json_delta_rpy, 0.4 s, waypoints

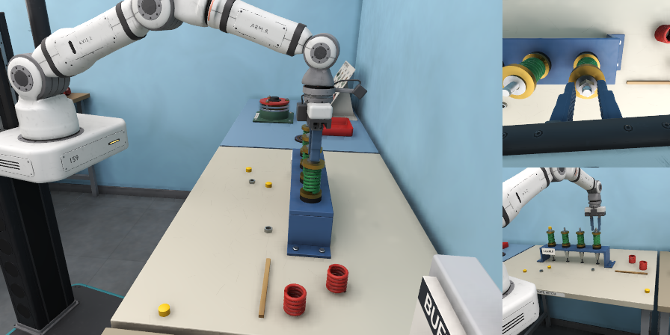R 784 71 218, 0 0 -100, 32 -95 0, 28. Base. Camera 928 -724 507, -32 87 -38, 94 35 1

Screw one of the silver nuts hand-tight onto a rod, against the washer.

{"arm": {"position": {"x": -0.2, "y": -0.5, "z": 0.3}, "rotation": {"roll": 0.0, "pitch": 0.0, "yaw": 32.4}}, "base": {"forward": 0.1, "left": 0.0, "turn_left": 0.0}}
